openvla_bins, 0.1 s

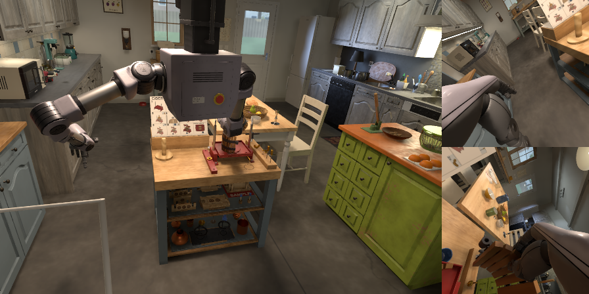R 95 -259 1859, 53 69 50, 15 -65 74, 3, tips 16 38 124, 21 57 125, 5 54 125, -11 49 121, -29 51 110. L -698 69 1357, -7 90 43, 43 42 -80, 96, tips 15 12 123, 26 -105 124, 5 -106 125, -16 -106 122, -40 -102 103. Base. Camera 1653, 7 -90 -43

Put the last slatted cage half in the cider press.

132 134 140 137 121 150 0 128 128 128 128 128 128 128 128 128 128 128 128 128 128 128 128 128 128 128 128 128 255 128 128 128 128 128 128 128 128 128 128 128 128 128 128 128 128 128 128
